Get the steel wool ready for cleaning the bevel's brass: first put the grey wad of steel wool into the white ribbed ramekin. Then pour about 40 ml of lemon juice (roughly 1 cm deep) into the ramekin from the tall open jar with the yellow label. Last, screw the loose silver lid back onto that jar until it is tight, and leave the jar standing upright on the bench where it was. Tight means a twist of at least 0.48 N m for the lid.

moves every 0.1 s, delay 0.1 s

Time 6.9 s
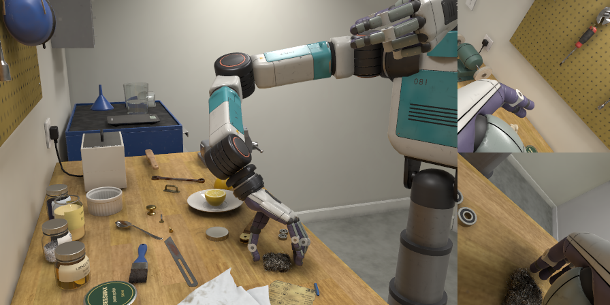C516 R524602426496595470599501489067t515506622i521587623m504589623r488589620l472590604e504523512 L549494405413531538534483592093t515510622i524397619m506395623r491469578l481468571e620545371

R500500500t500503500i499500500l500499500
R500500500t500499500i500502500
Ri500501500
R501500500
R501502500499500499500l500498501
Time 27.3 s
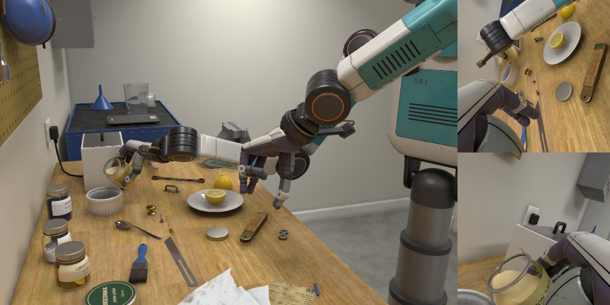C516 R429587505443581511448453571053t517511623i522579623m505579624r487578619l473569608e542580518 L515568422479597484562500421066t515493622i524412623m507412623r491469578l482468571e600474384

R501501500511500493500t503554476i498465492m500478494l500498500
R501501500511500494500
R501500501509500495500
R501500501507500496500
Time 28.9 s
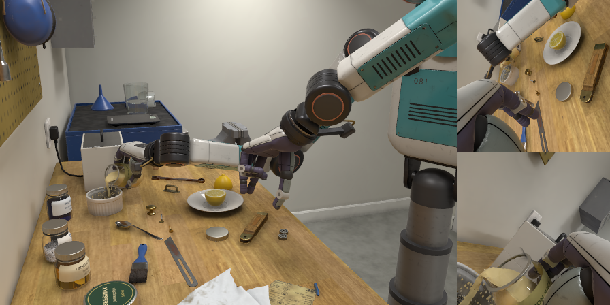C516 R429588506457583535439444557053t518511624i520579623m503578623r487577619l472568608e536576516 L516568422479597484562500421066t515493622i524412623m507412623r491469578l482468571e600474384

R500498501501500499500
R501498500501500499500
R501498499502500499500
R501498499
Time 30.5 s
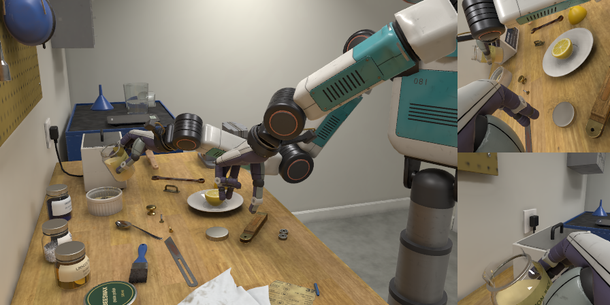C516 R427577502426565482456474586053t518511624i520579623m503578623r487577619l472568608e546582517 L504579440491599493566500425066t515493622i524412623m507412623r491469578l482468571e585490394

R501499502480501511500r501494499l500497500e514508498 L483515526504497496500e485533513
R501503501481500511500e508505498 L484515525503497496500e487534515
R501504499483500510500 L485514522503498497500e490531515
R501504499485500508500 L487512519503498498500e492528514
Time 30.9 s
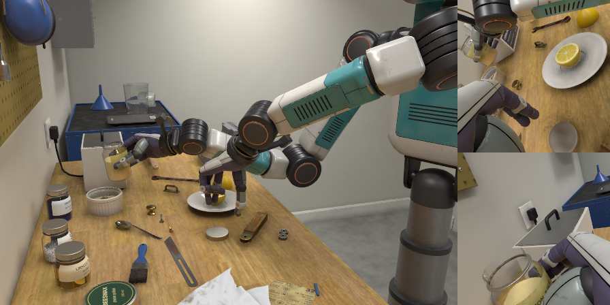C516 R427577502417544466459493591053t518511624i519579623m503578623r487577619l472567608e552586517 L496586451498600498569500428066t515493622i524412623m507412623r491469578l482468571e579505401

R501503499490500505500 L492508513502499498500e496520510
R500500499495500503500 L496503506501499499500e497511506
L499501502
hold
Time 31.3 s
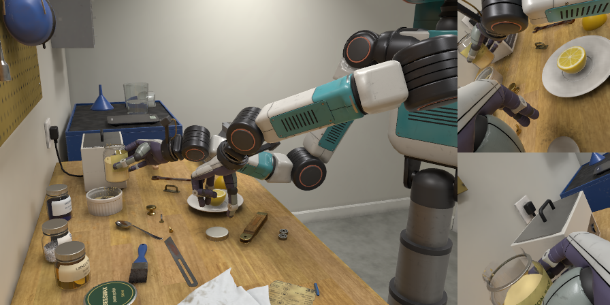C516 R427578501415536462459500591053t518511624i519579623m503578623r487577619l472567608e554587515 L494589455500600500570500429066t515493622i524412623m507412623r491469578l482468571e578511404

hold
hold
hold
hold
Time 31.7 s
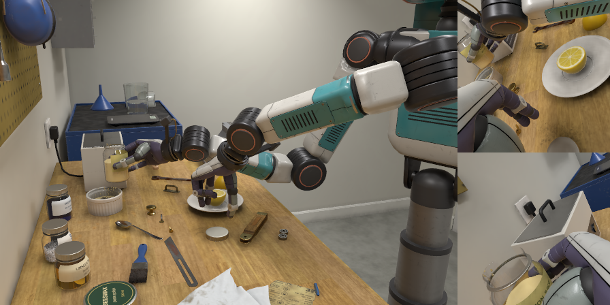C516 R427578501415536462459500591053t518511624i519579623m503578623r487577619l472567608e554587515 L494589455500600500570500429066t515493622i524412623m507412623r491469578l482468571e578511404

L501499500
hold
hold
L501502500
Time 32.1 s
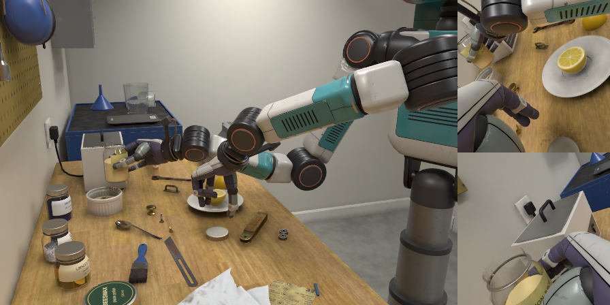C516 R427578501415536462459500591053t518511624i519579623m503578623r487577619l472567608e554587515 L494589455500600500570500429066t515493622i524412623m507412623r491469578l482468571e578511404

L500506500e502509499
L500513501e502517500
L500520501e502522502
L500523500e502526503
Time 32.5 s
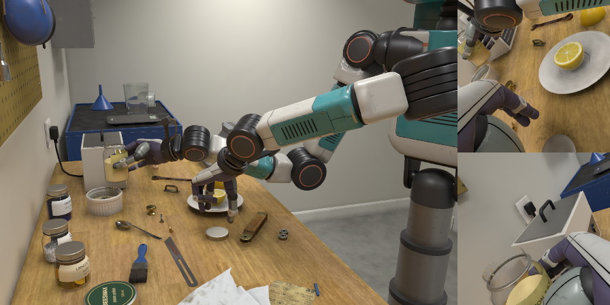C516 R427578501415536462459500591053t518511624i519579623m503578623r487577619l472567608e554586515 L494593455500600500570500429066t515493622i524412623m507412623r491469578l482468571e578515404

L500522500e502526504
L500518500e502521504
L500513500e503515503
L500507501e502510502
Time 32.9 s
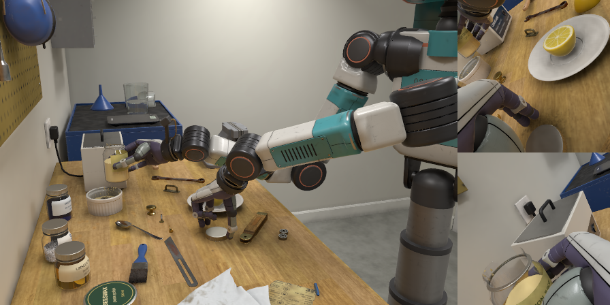C516 R427578501415536462459500591053t518511624i519579623m503578623r487577619l472567608e554587515 L494603455500600500570500429066t515493622i524412623m507412623r491469578l482468571e579527406

L500503500e502506501
L501501500
hold
hold
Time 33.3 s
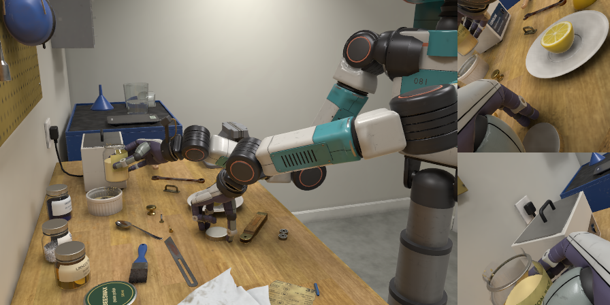C516 R427578502415536462459500591053t518511624i519579623m503578623r487577619l472567608e554586515 L494603455500600500570500429066t515493622i524412623m507412623r491469578l482468571e579529406

Lt500497500m500503500
R501499500 Lt500493500i500503500m500506500
Lt500490500i500507500m500509500
Lt500488500i500510500m500511500
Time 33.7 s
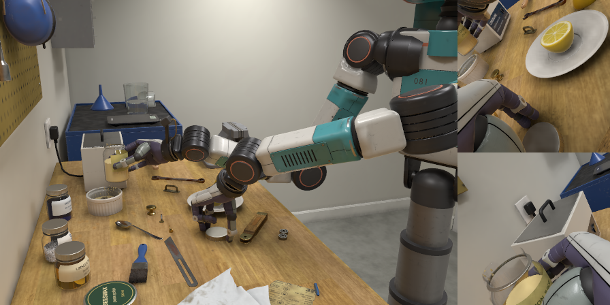C516 R427578501415536462459500591053t518511624i519579623m503578623r487577619l472567608e554587515 L494603455500600500570500429059t515490622i523415623m507417623r491469578l482468571e579528406

Li500510500m500512500
Lt500493500i500510500m500505500
Lt500500499i500499500
Lt501481495i499507499m499511496r500501497l501500498
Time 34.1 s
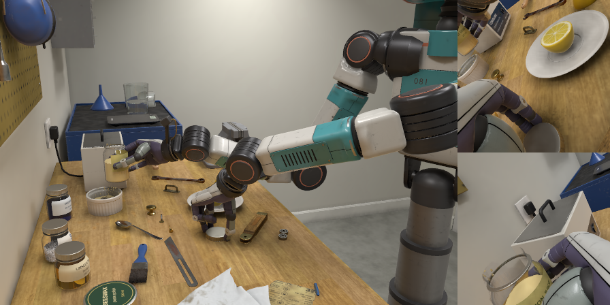C516 R427578501415536462459500591053t518511624i519579623m503578623r487577619l472567608e554587515 L494603455500600500570500429048t515486622i524423623m507424624r491469578l482468571e579528406

Lt503464488i498516497m499520492r500501496l502501496
Lt504457484i498522496m499524491r500501496
R502499499 L501499500r500501496l502501496
R504499498500499500500 L501497500t504455481i498525494m499528490r500501496l502501496
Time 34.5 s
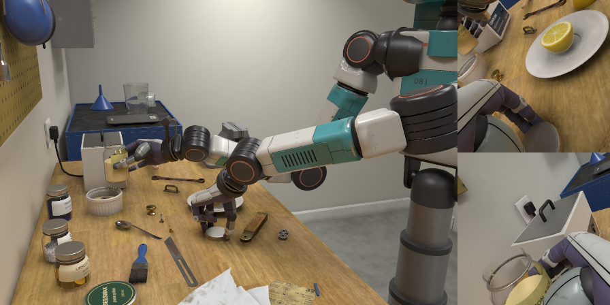C516 R427578501415536462459500591053t518511624i519579623m503578623r487577619l472567608e554587515 L494603455500600500570500429044t516484622i524424623m506425623r492470575l483469567e579529406

R508499494500498500500 L502492499r500501496e503501494
R516499488500496500500 L505482495r500501496l501501496e507500486
R524500481500494500500 L509473489501499500500t504456481i497523495m499526490r500501496l501500497e511496477
R529499477500493501500 L515466483t503458483i497520496m499524491r500501496l501500497e516487468
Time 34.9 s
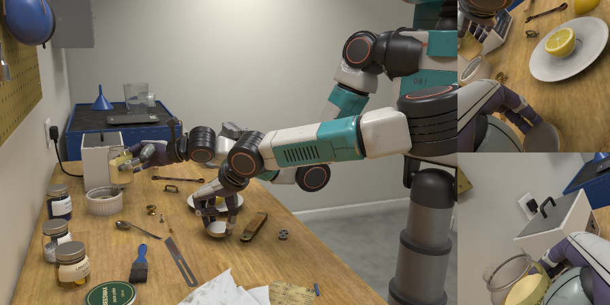C516 R433578496417536457454500589053t518511624i519579623m503578623r487577619l472567608e559589516 L496596453500600500570500429044t516484622i524425623m506426623r492471571l484470562e582528400

R531500476499492500500e520506513 L519462478500499500500t503461485i497519496m500523492r500501496e517479464
R531500476499492500500e518504518 L521460475500499500500t502463487i498518497m501522493r500501496l500500498
R531500476500492500500e518504512 L523459475500499500500t502465488r500500496
R531500475500492500500e517503512 L524459475500499500500t502466488i499517497m500521493l500499499
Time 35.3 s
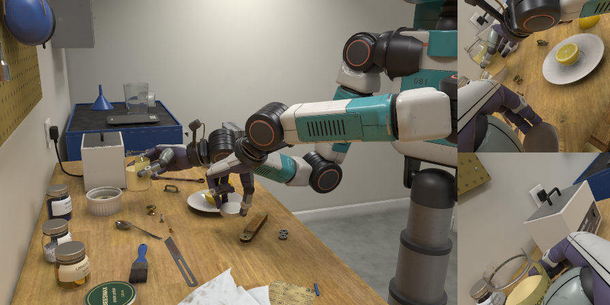C516 R445578486422536449445500583053t518511624i519579623m503578623r487577619l472567608e566591520 L503581444499600500572501430044t516484622i524425623m506425623r492472568l483470559e588520388

R531500475500492500500e514501516 L523462474500499499500t501467489r500500497l500499499
R530500476500492500500e513500515 L522466475t501468490i498516497m499520493r500500497
R530501476500492500500e514501510 L521474476t501469490
R530500475500492500500e515502507 L520486477500499500500i498515497r500499498
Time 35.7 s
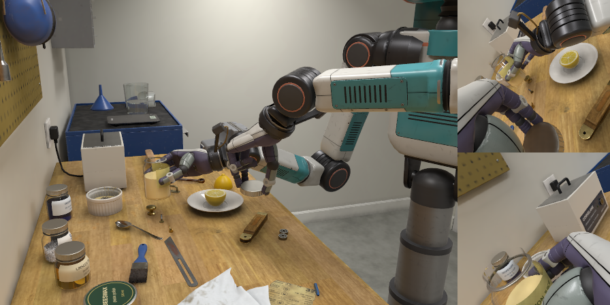C516 R459579475429536440435500576053t518511624i519579623m503578623r487577619l472567608e573591526 L513565432500600500572500431044t515484622i524425623m506425623r492472565l483469557e599509376

R530500475500492500500e512501509 L518495479
R530500475500492500500e508499514 L516500482t502465488i498517497m500521493
R530501476499492500500e508499512 L513502486t503463487i498518497m499523492
R530502476499491500500e512500506 L508502491i498519497
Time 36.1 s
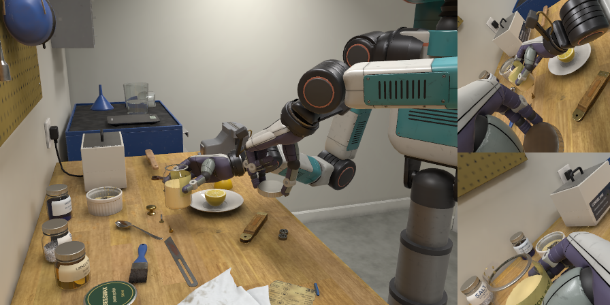C516 R474580462438536431426500567053t518511624i519579623m503578623r487577619l472567608e579592530 L521564423499600500573501432044t515484622i524425623m507425623r492471564l483469557e610508367

R531502475500491500500e514501502 L504501495
R530502475500492500500e508500504 Lm500523492
R530502476500492500500e503499508 Lt503465488i497518497m500522492
R530502476500492500500e502498507
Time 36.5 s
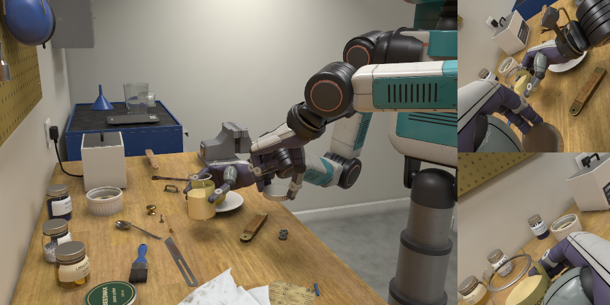C516 R486581451446536424419500558053t518511624i519579623m503578623r487577619l472567608e583592531 L522564421500600500573500432044t515484622i524425623m506425623r492471564l483469557e611508367

R530503475500492500500e506499502 Lt502467489i498517497m500521493
R531503475500492500500e509501499 Li498516497
R531503475500492500500e506501500 Lt502468490m500520493
R530502475499492500500e501500501
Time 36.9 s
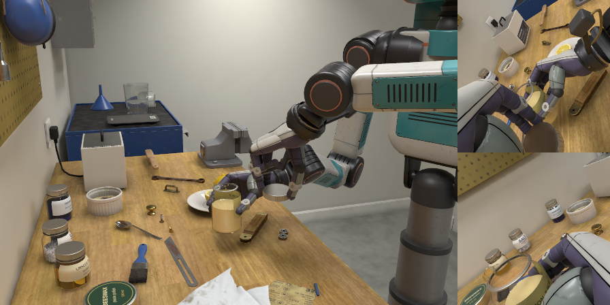C516 R502583438456536418412500547053t518511624i519579623m503578623r487577619l472567608e586592532 L522564421500600500573500432044t515484622i524425623m506425623r492471564l483469557e611508367

R529502476499492500500e497499502
R530502475500491500500e499500499 Lt502466489i498517497m500521493
R529502476500492500500e504502495
R527502478500493500500e504502494
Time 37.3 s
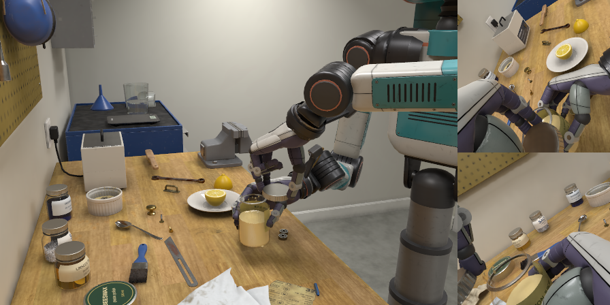C516 R513584428466535413407500537053t518511624i519579623m503578623r487577619l472567608e586592532 L522564421500600500573500432044t515484622i523425623m506425623r492471564l483469557e611508367

R522502483500494500500e495500499
R513501490500496500500e490499502
R506500495500498500500e491499502
hold
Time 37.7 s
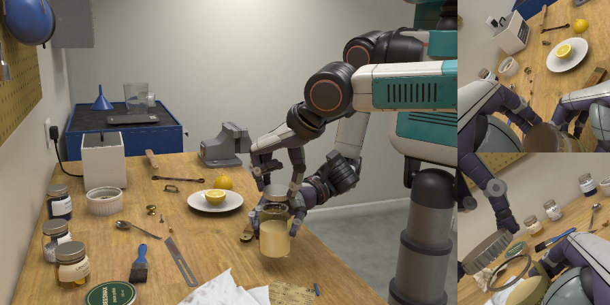C516 R522585422472535411405500530053t518511624i519579623m503578623r487577619l472567608e585592531 L522564421500600500573500432044t515484622i523425623m507425623r492471564l483469557e611508367

hold
hold
hold
hold
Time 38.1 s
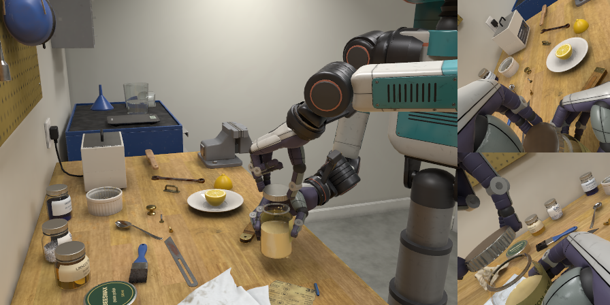C516 R522585421472535411405500530053t518511624i519579623m503578623r487577619l472567608e584592531 L522564421500600500573500432044t515484622i523425623m507425623r492471564l483469557e611508367

hold
hold
hold
hold
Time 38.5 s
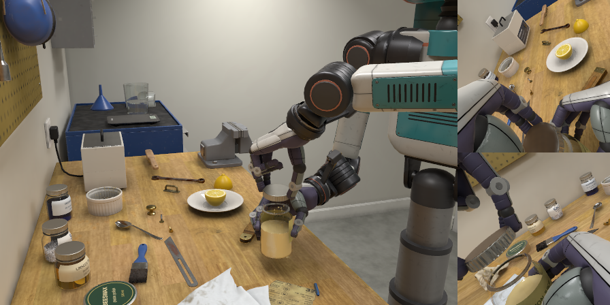C516 R522585421472535411405500530053t518511624i519579623m503578623r487577619l472567608e584592531 L522564421500600500573500432044t515484622i523425623m507425623r492471564l483469557e611508367

hold
hold
hold
hold
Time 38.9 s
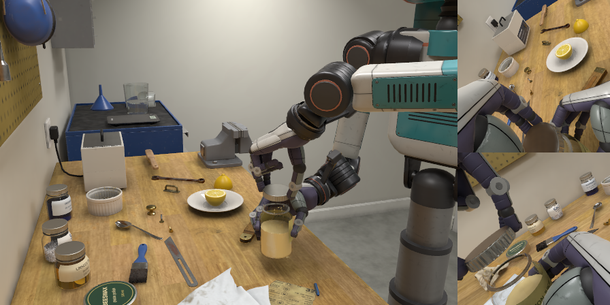C516 R522585421472535411405500530053t518511624i519579623m503578623r487577619l472567608e584592531 L522564421500600500573500432044t515484622i523425623m507425623r492471564l483469557e611508367

hold
hold
hold
hold
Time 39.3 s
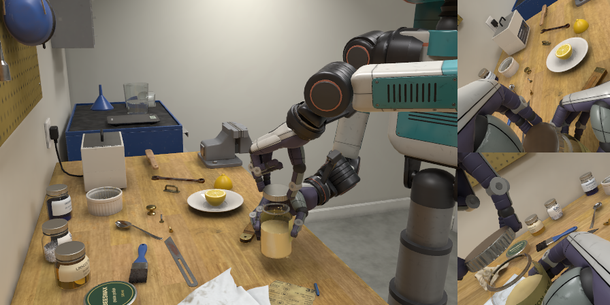C516 R522585421472535411405500530053t518511624i519579623m503578623r487577619l472567608e584592531 L522564421500600500573500432044t515484622i523425623m507425623r492471564l483469557e611508367

hold
hold
hold
hold
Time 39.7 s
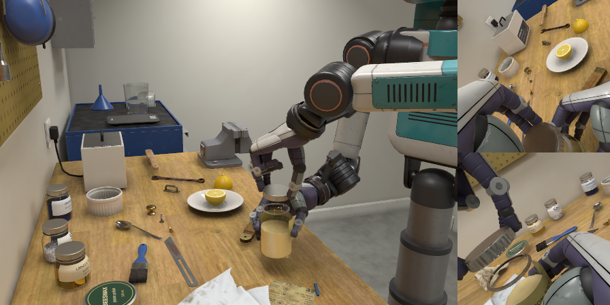C516 R522585421472535411405500530053t518511624i519579623m503578623r487577619l472567608e584592531 L522564421500600500573500432044t515484622i523425623m507425623r492471564l483469557e611508367

hold
hold
hold
hold
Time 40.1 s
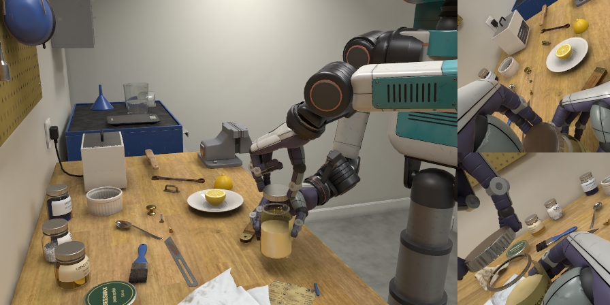C516 R522585421472535411405500530053t518511624i519579623m503578623r487577619l472567608e584592531 L522564421500600500573500432044t515484622i523425623m507425623r492471564l483469557e611508367

hold
hold
hold
hold
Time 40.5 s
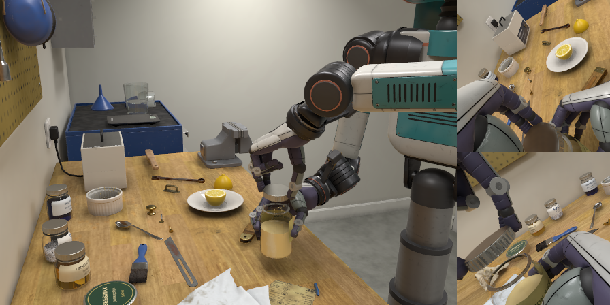C516 R522585421472535411405500530053t518511624i519579623m503578623r487577619l472567608e584592531 L522564421500600500573500432044t515484622i523425623m507425623r492471564l483469557e611508367

hold
hold
hold
hold
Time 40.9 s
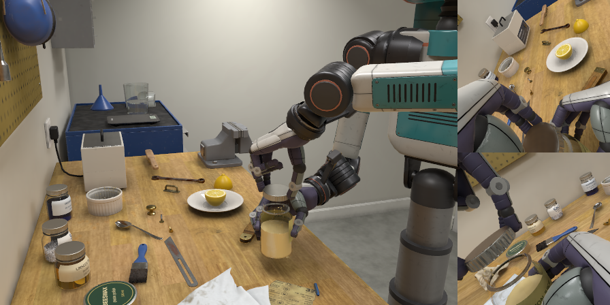C516 R522585421472535411405500530053t518511624i519579623m503578623r487577619l472567608e584592531 L522564421500600500573500432044t515484622i523425623m507425623r492471564l483469557e611508367

hold
hold
hold
hold
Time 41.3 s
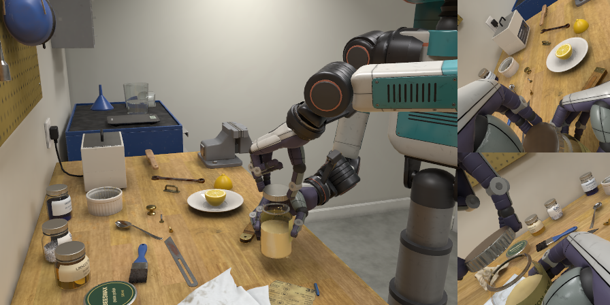C516 R522585421472535411405500530053t518511624i519579623m503578623r487577619l472567608e584592531 L522564421500600500573500432044t515484622i523425623m507425623r492471564l483469557e611508367

hold
hold
hold
hold
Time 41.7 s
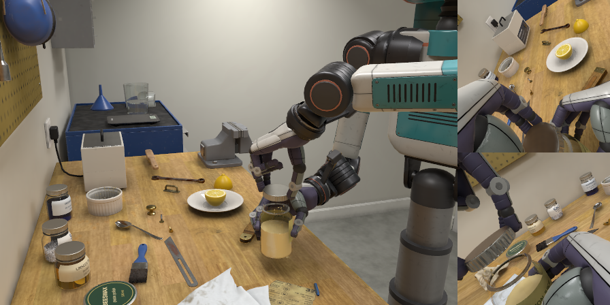C516 R522585421472535411405500530053t518511624i519579623m503578623r487577619l472567608e584592531 L522564421500600500573500432044t515484622i523425623m507425623r492471564l483469557e611508367

hold
hold
hold
hold
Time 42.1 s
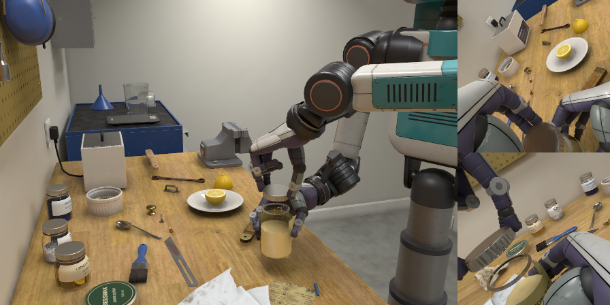C516 R522585421472535411405500530053t518511624i519579623m503578623r487577619l472567608e584592531 L522564421500600500573500432044t515484622i523425623m507425623r492471564l483469557e611508367

hold
hold
hold
hold
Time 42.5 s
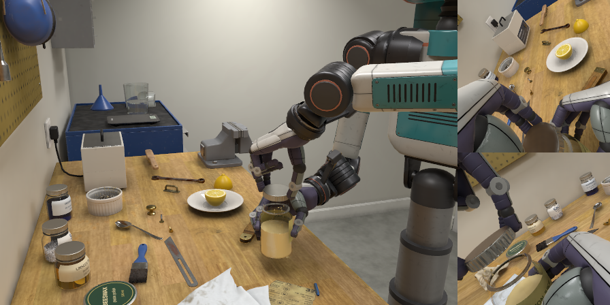C516 R522585421472535411405500530053t518511624i519579623m503578623r487577619l472567608e584592531 L522564421500600500573500432044t515484622i523425623m507425623r492471564l483469557e611508367

hold
hold
hold
hold
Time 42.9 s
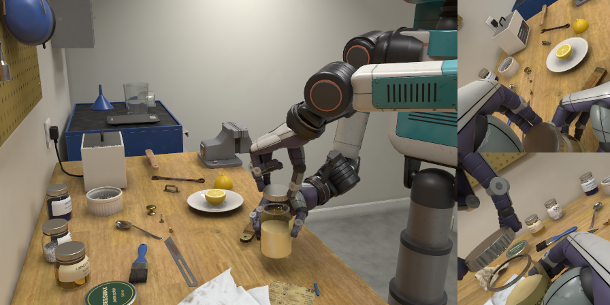C516 R522585421472535411405500530053t518511624i519579623m503578623r487577619l472567608e584592531 L522564421500600500573500432044t515484622i523425623m507425623r492471564l483469557e611508367

hold
hold
hold
Lt501466489i499516497m499522492
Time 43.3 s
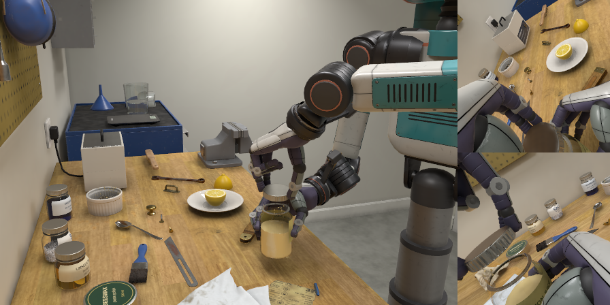C516 R522585421472535411405500530053t518511624i519579623m503578623r487577619l472567608e584592531 L522564421500600500573500432044t515484622i523425623m507425623r492471564l483469557e611508367

hold
hold
hold
hold
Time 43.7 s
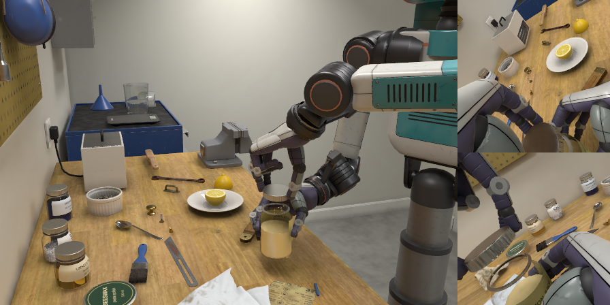C516 R522585421472535411405500530053t518511624i519579623m503578623r487577619l472567608e584592531 L522564421500600500573500432044t514484622i524425623m507425623r492471564l483469557e611508367

hold
hold
Lt503465488
hold
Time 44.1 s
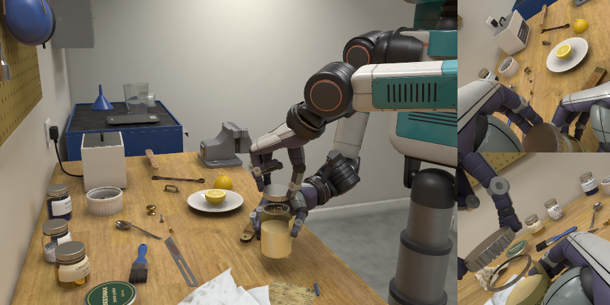C516 R522585421472535411405500530053t518511624i519579623m503578623r487577619l472567608e584592531 L522564421500600500573500432044t514484622i524425623m507425623r492471564l483469557e611508367

hold
hold
hold
hold
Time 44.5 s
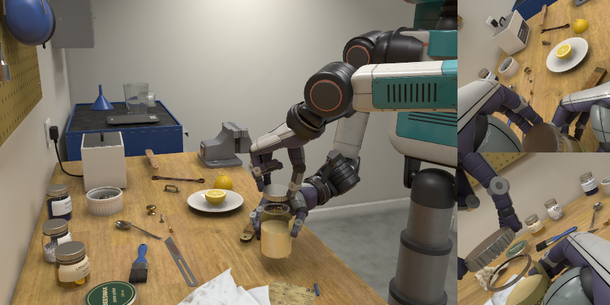C516 R522585421472535411405500530053t518511624i519579623m503578623r487577619l472567608e584592531 L522564421500600500573500432044t514484622i524425623m507425623r492471564l483469557e611508367

L501501501498500500500
L500503501496500501500
L500505502495501502500t504465488
L500507502494500502500
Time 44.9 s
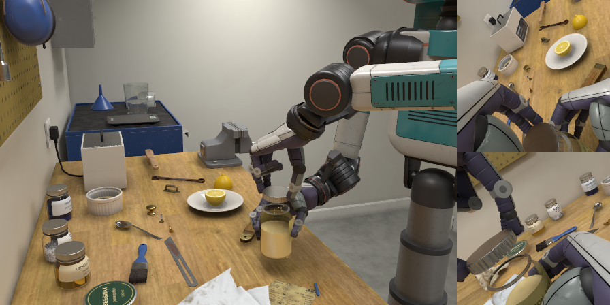C516 R522585421472535411405500530053t518511624i519579623m503578623r487577619l472567608e584592531 L522565421499600496573498432044t514484622i524425623m507425623r492471564l483469557e610507367

L500507501495500501500
L500506501
L500505501
L500504500
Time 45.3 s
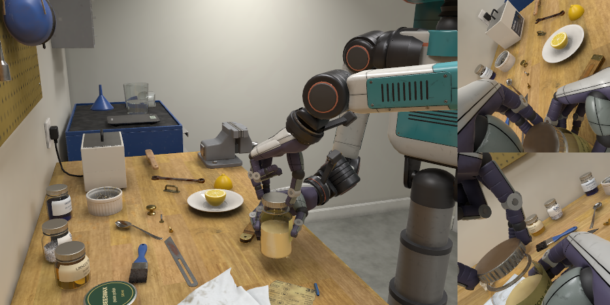C516 R522585421472536411405500530053t518511624i519579623m503578623r487577619l472567608e584592531 L522568422497600491573496432044t515485622i524425623m507425623r492471564l483469557e609507368

hold
hold
hold
L501500500500508501500
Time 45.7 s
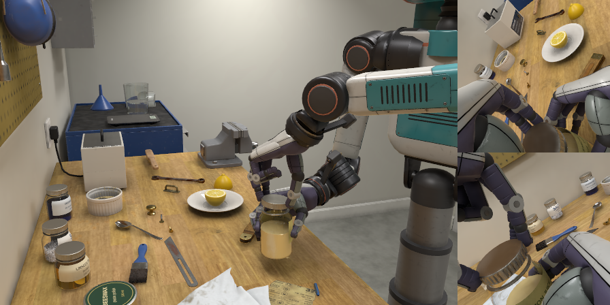C516 R522585421472536411405500530053t518511624i519579623m503578623r487577619l472567608e584592531 L522569422497600491573496432044t516485622i524425623m507425623r492471564l483469557e609507368

L502500501500516501500
L502501500500524500500t503464487i497517497m499522492
L501501500500532499500
L501500501500537499500
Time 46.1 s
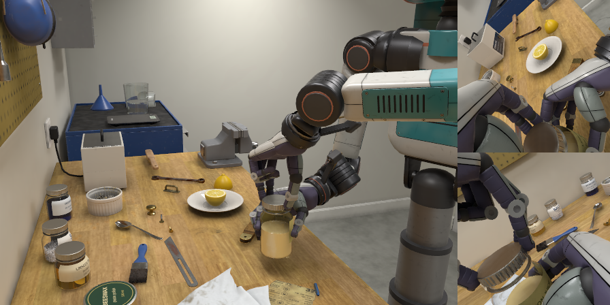C516 R522585421472535411405500530053t517511624i519579623m503578623r487577619l472567608e584592531 L522569421494599492550496414044t516484622i524425623m507425623r492471564l483469557e608511368

L502500501500540500500
L502500500500541501500
L502500500501541501500
L501500500500541500500
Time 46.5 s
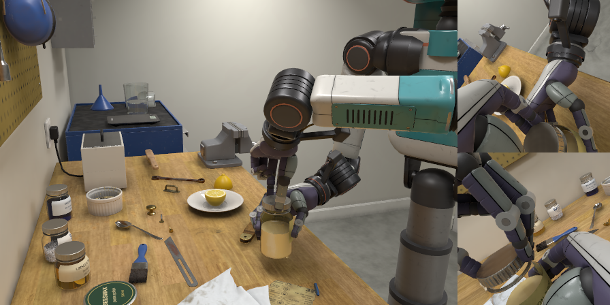C516 R522585421472536411405500530053t517511624i519579623m503578623r487577619l472567608e584592531 L522569422490599497484496401044t516484622i523425623m506425623r492471564l483469557e597517378

L501500499500541500500
L501500499500541500500
L501500499499541500500
L501500499499541500500
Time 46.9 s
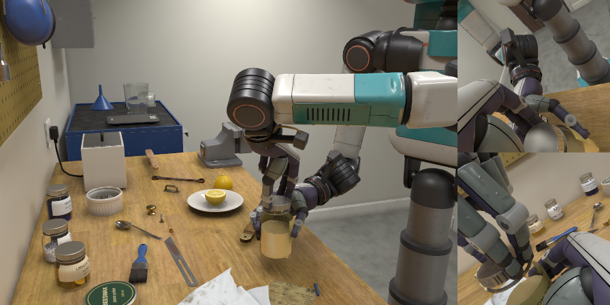C516 R522585421472535411405500530053t517511624i519579623m503578623r487577619l472567608e584592531 L523569421491599504429496430044t516484622i523425623m506426623r492471564l483469557e585516392

L501500498499541500500
L501500498499540501500
Rt505554476 L500500499499540501500
L499500499499541500500t501464487i499517497e491488521
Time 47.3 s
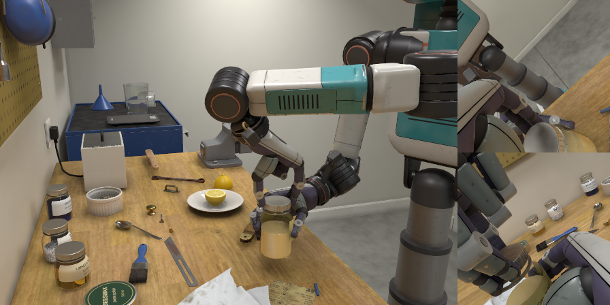C516 R522585421472535411405499530053t517510624i520578623m503578623r487577619l472567608e584592531 L523569421494599509401496484044t516484622i523425623m506426623r492471564l483469557e578513404

L499500499499541500500
L499500499499541501500
L500500499500541501500
L499500499500541501500
